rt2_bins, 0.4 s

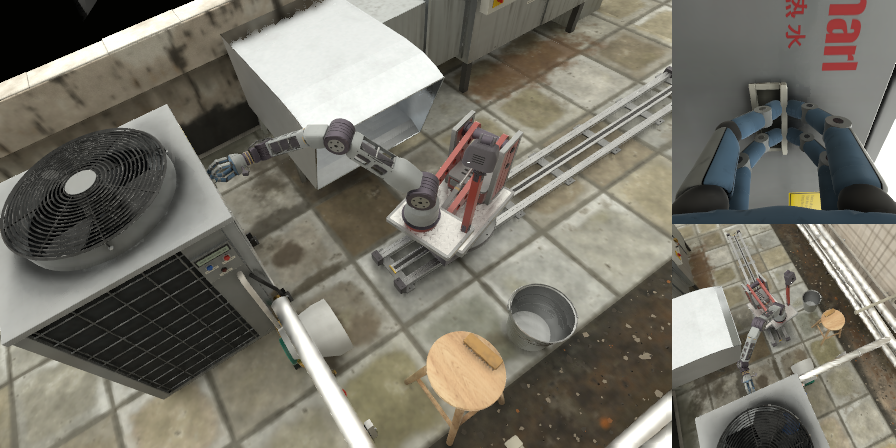R 850 -674 878, 97 -25 4, -4 2 100, 0, tips 19 -8 146, 18 9 146, -18 8 146, -18 -8 146. Base. Camera 1162 575 2033, -33 -47 -82, -68 72 -14

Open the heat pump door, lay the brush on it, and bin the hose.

0 99 135 122 120 99 130 255 128 128 128 128 128 128 128 128 128 128 128 128 128 128 128
